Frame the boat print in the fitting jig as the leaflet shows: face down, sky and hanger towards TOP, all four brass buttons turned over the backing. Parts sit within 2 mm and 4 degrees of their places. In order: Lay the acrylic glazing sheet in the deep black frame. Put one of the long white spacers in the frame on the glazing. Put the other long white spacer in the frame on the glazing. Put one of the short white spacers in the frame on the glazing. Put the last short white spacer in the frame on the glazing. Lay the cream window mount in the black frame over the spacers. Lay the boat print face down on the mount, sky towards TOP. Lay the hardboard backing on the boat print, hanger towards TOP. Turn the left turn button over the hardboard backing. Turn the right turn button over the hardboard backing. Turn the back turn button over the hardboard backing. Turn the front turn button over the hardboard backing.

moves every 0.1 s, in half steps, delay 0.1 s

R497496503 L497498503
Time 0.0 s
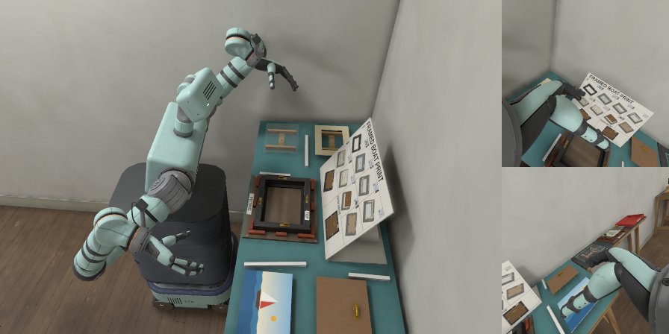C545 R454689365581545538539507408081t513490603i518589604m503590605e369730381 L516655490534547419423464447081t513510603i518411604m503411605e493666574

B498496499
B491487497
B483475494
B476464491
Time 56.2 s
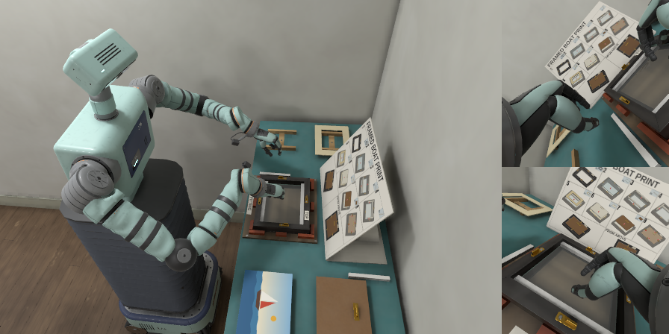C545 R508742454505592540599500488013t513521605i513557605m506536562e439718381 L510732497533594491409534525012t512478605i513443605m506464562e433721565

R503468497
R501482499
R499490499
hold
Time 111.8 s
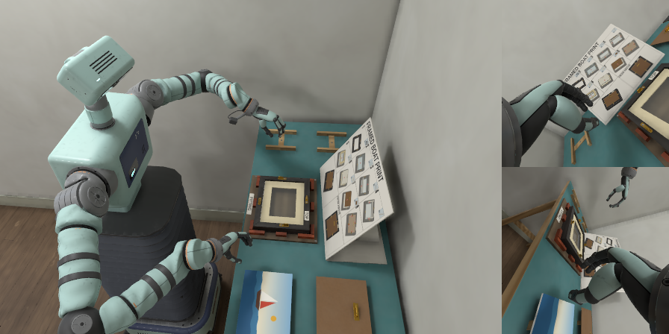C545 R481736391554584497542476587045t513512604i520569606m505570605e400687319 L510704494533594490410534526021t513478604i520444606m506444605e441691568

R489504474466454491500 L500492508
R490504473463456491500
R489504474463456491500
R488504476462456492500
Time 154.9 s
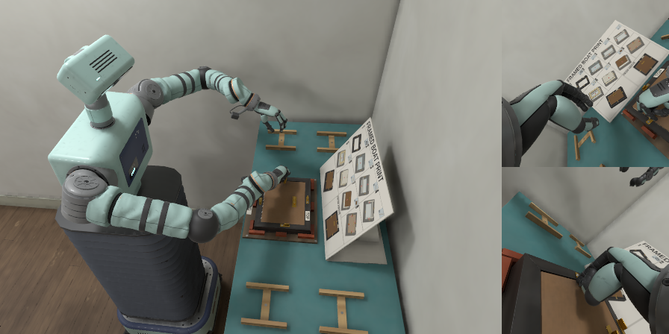C545 R517747476528591531562458566000t518537568i515538604m505537563e456694385 L512703497532594491409534525021t513478604i520444606m506444605e441690568

R493476470499510499500i498506502
R495486443500518500500i499501500
R498490421501524499500i500498500
R500492408500528500500i501496499e477518433
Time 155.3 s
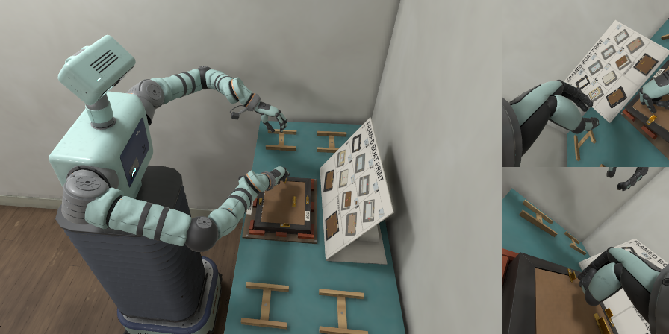C545 R516744469531591529567458562000t518537568i513546606m505537563e455694378 L512703497532594491409534525021t513478604i520444606m506444605e441689569

R498494404500530500500i501496499e477512436
R500496405500530500500
R501500407500528500500
R500500408500528500500
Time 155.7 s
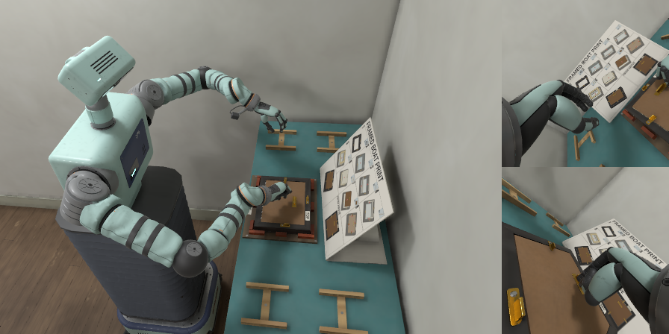C545 R516743448536591521579458545000t518537568i515541605m505537563e449698363 L512703497532594491409534525021t513478604i520444606m506444605e441690569

R498502407500530500500e468512453
R498504409500528500500e468508459
R500504428500522500500e475506469
R499504450500516500500
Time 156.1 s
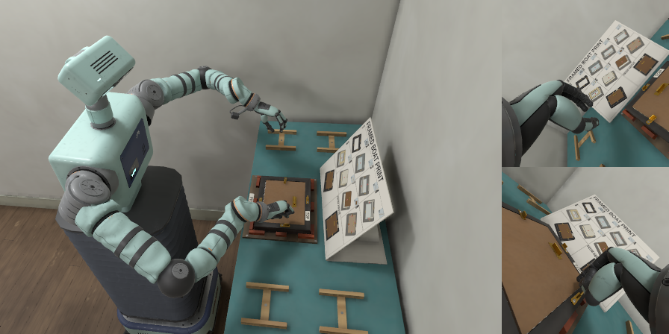C545 R517744428540591513587458527000t518537568i515541605m505537563e441701352 L512702497532594491409534525021t513478604i520444606m506444605e440690569

R500514477
R500520497
R500514511
R498502521
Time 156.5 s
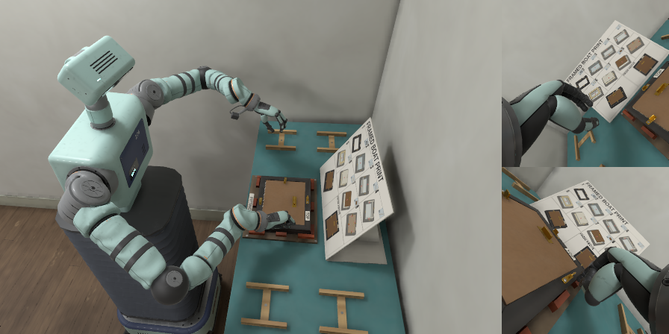C545 R517747421541591511588458521000t518537568i515541605m505537563e438703350 L512703497532594491409534525021t513478604i520444606m506444605e441690569

R497498525499486499500
R497496525500472500500i500499500
R494496525500464500500
R488498522500464500500
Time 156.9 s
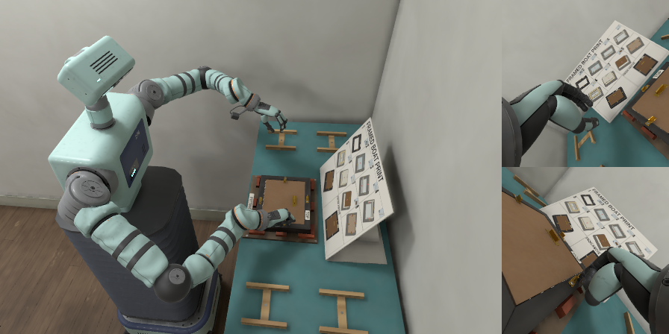C545 R517748425540591514586458530000t518537568i514542605m505537563e440702351 L512702496532594491409534525021t513478604i520444606m506444605e441690569

R486496520501464501500e511460492
R484496515501462501500i501497499e513456493
R481498512500462500500i500497499e513458496
R480498508500464500500e514460497
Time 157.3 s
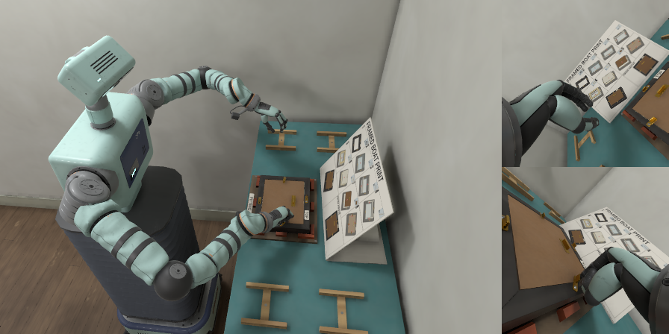C545 R516748428535591524575458551000t518537568i514542605m505537563e442694349 L512702496532594491409534525021t513478604i520444606m506444605e440689569

R479496504501470501500e511466500
R479496501501478501500i501494498e508472500
R484496501500486500500
hold
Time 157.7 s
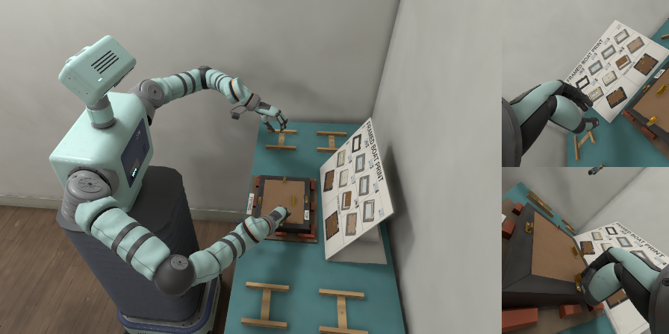C545 R513748429529591531562458566000t518537568i513546606m505537563e444687348 L512703497532594491409534524021t513478604i520444606m506444605e440689569

hold
Ri502491497
Ri502490497
R499496501i502489497
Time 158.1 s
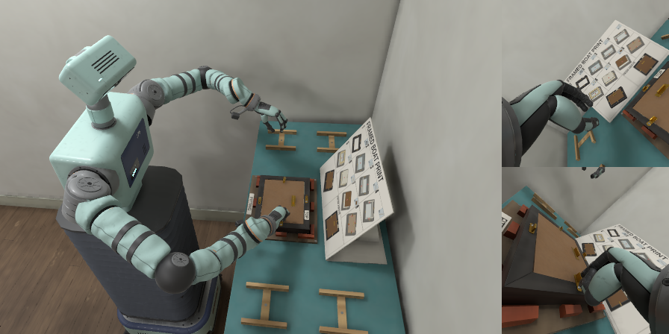C545 R513748429528591531561458568000t518537568i514546606m505537563e444686349 L512703497532594491409534524021t513478604i520444606m506444605e440689569

R508492503i502488496
R508480500i502488495
R506474497
R503480500
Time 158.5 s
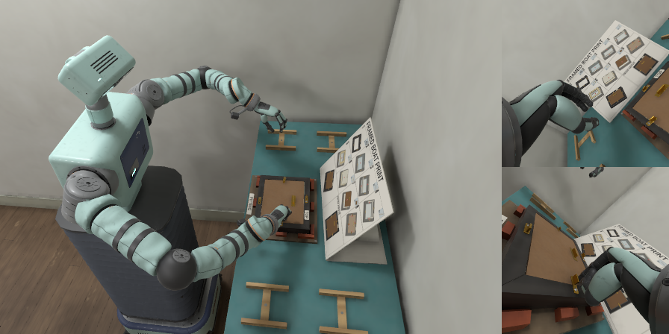C545 R515746429528591531560458568000t518537568i515537603m505537563e446684350 L511702497532594491409534524021t513478604i520444606m506444605e440689569

R500492500i499503501
Ri499507503
Ri498507503
Ri499505502
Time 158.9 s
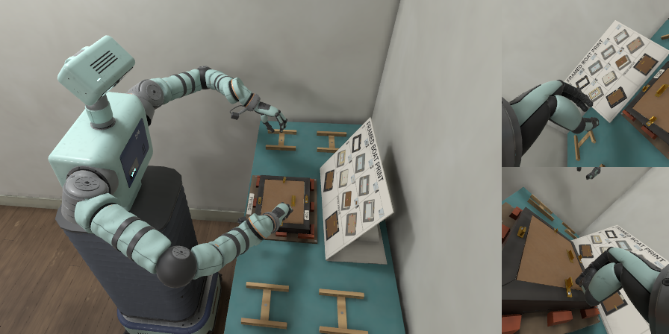C545 R516744429528591532560458568000t518537568i515535602m505537563e446682350 L512703497532594491409534525021t513478604i520444606m506444605e440690569

hold
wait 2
R499496501
hold
hold
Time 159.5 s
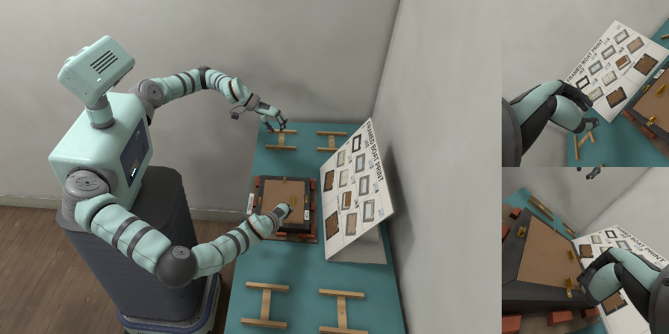C545 R516744430528591532560458568000t518537568i515540604m505537563e447682350 L512703497532594491409534525021t513478604i520444606m506444605e440690569

hold
Lt504498500i500496500m500499500
Lt523487498i501482500m500489503
Lt539471487i502459493m500466503
Lt539457474i502446481m499442491
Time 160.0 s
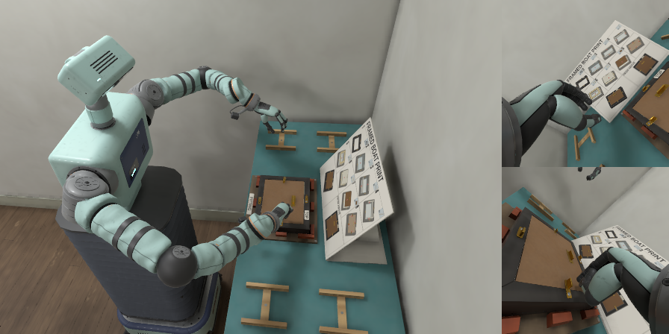C545 R516744430528591532560458568000t518537568i515540604m505537563e447682350 L512703497532594491409534525024t525473604i521434606m506438607e440690569

Lt520450463i501457480m498445483
Lt499459467i500472481m498460478
Lt490474478i500489490
Lt494490491i499499499m499493494
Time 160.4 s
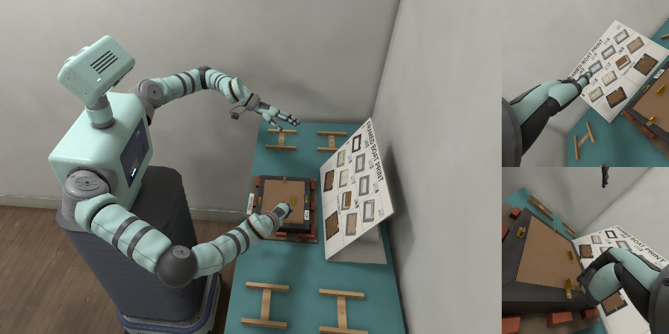C545 R516744430528591532560458568000t518537568i515540604m505537563e447682350 L512703497532594491409534524028t555420567i522383585m504377591e441690569

Lt497503503i494519515m499515510
Lt495517510i491546524m499561515
Lt485529511i494568519m501585488
Lt475538503i498561507m502571464
